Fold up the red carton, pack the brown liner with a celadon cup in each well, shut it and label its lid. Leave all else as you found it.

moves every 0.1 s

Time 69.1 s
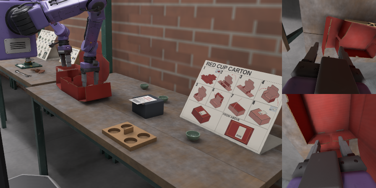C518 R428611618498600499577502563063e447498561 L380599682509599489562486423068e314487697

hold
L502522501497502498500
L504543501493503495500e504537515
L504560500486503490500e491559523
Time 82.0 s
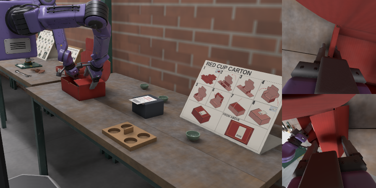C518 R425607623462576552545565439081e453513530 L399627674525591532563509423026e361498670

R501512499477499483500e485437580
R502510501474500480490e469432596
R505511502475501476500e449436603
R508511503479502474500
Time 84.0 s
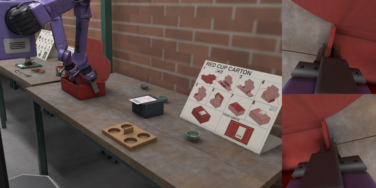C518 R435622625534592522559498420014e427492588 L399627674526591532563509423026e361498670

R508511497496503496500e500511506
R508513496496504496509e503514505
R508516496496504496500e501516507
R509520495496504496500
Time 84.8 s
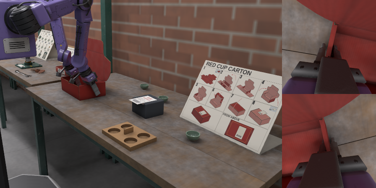C518 R436626624537591519558493419017e428497590 L398627674526591532563509423026e361498670

R505517496
hold
hold
R505512497499501498510
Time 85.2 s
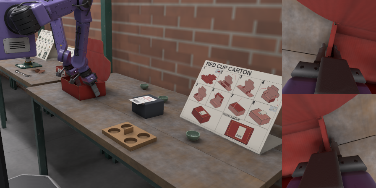C518 R436627624537591516556492418028e427498591 L398627674526591532563509423026e361498670

R505512497499501498508
R505511499
hold
hold
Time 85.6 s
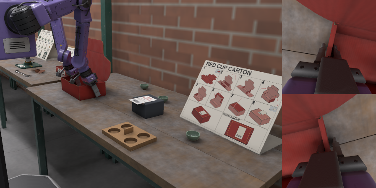C518 R436627624537592515556491418026e427498591 L398627674526591532563509423026e361498670

R505509500
R505506500
R505505500
hold
hold
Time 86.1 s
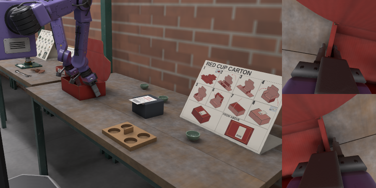C518 R436627624537592515556490418026e426497591 L398627674526591532563509423026e361498670

R503503499501500498500 L501502501
R497490497 L497488496
R490474494 L492470490
R482455492 L486451483
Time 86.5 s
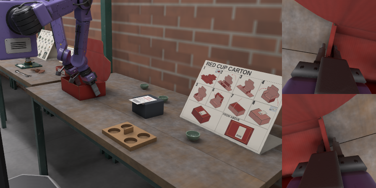C518 R436626623538591515556490418026e426494590 L398625674525591532563510423026e360494670

R478445487 L480441480501501500500
R486446479 L469446491499506502500e468445489
R501455470500500501514 L460457507497512506514e460451498
R522471463499499502500 L453473525496519510500e456462508
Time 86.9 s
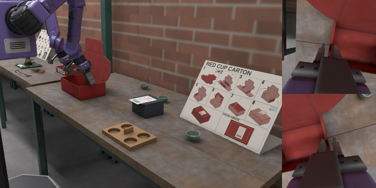C518 R431606617539591516556490418031e421477582 L389605669526592530558510419040e349476666

R536485458499499503500 L450484536495523512500e458471511
R542494453499499503500 L447491541494525512500e466477505
R542498450499499503500 L446492542494525512500
R540499448499499503500 L447492540495523511500
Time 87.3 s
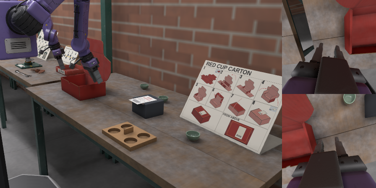C518 R444602602535592516558492419040e429472565 L371600682520596518532511406040e336467669

R538502446499499503500e520499448 L451493537496522511500
R535503444499499503500e516500448 L460494531496518509500
R532505443e512502449 L469496525497514507500
R529507442499499502500e509504451 L481497515498508505500
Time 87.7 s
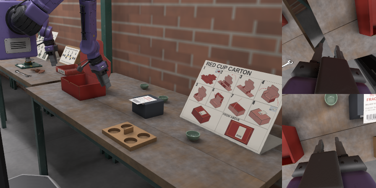C518 R456602583532593516559494420040e435472546 L357598693513599509508508401040e334464667

R527508441500499502500e506505453
R526508440499499503500e503506452
R526508439499499503500e500508450
R524507440499499503500e497508453
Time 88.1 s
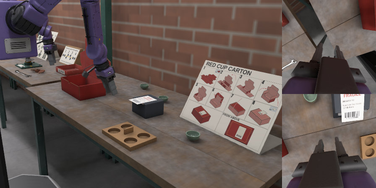C518 R464605565529594516560495421040e437474529 L354598695511599508505507400040e335464666

R523506439499499502500e495507460
R522505439499499502500e494505469
R522505438499499503500
R521504439
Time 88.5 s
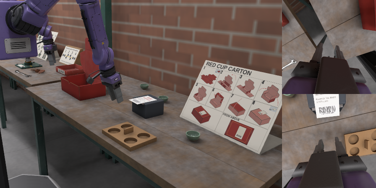C518 R473607541525595516562497422040e435476517 L354598695511599508505507400040e335464666

R521503438499499503500e502504497
R520503438499499503500e507506505
R520503438e512509512
R519502442499499502500e512512508
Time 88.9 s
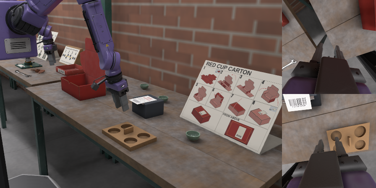C518 R480608520521596516563499422040e437478517 L354598695511599508505508400040e335464666

R518502448499499502500e512514505
R514502457e511514504
R510502467
R506501480
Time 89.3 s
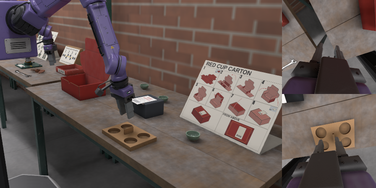C518 R485609505519597516564500423040e441482518 L354598695511599508505508400040e335464666

R503500491500500500500
hold
hold
hold
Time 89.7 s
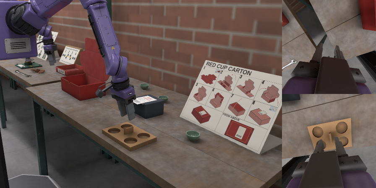C518 R486609501519597516564500423040e441483518 L354598695511599508505508400040e335464666

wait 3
R500499500
R499499499 L499500500
hold
hold
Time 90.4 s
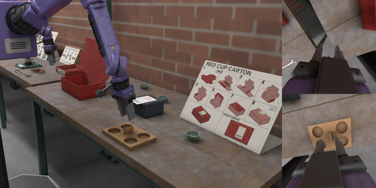C518 R486609501519597516564500423040e441483518 L354598695511599508505508400040e335464666

L499500500
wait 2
R500511499
R500523499
R500532498
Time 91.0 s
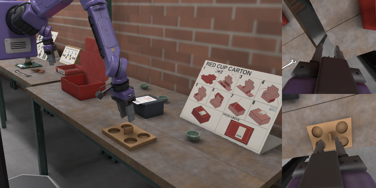C518 R486612501519597515564500423040e442486517 L354598695511599508505508400040e335464666

R501532498
R501527498
R500520499
R500512500
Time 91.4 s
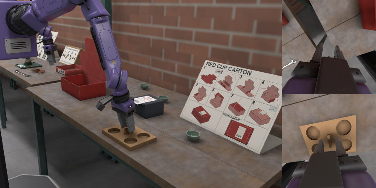C518 R486621500519597516564500423040e444494513 L354598695511599508505508400040e335464666

R500507500
R500503500
hold
hold
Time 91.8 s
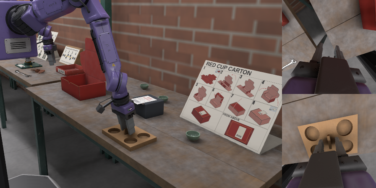C518 R486624500519597516564500423040e445495512 L354598695511599508505508400040e335464666

R500500500500500500460
hold
hold
hold
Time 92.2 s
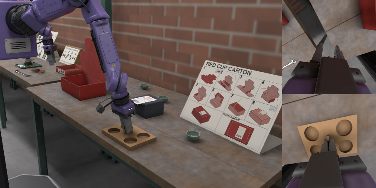C518 R486624500519597516564500423007e445495512 L354598695511599508505508400040e335464666

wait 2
R500497500e498497498
R499482502e495484505
R497465506e491470513
R491457520e488459522
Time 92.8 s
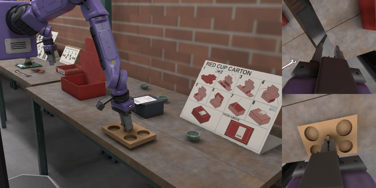C518 R486619501519597515564500423007e443491513 L354598695511599508505508400040e335464666

R485459536e486458526
R479469550e485463526
R477478557e485468524
R475484560e485473521
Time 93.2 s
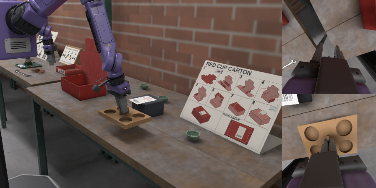C518 R480607515519597515564499423007e438477522 L354598695511599508505508400040e335464666

R475486560e486476520
R475486561e486479519
R474486561500501500500e486481520
R474486561e487483519
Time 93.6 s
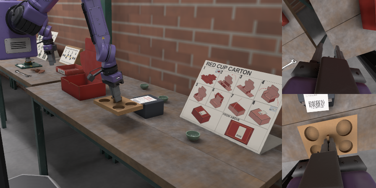C518 R473603533519597515564499423007e433470528 L354598695511599508505508400040e335464666

R473487561e488486519
R473489560e490489517
R471492560501500501500e492493516
R470493559e496496514
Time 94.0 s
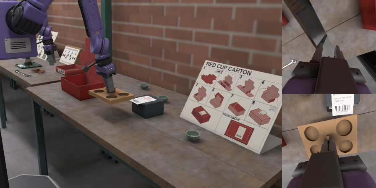C518 R463598557520597514563499422007e429465534 L354598695511599508505508400040e335464666

R469494559e499498515
R468496559e502501517
R468497559e503503523
R467498558e502504530
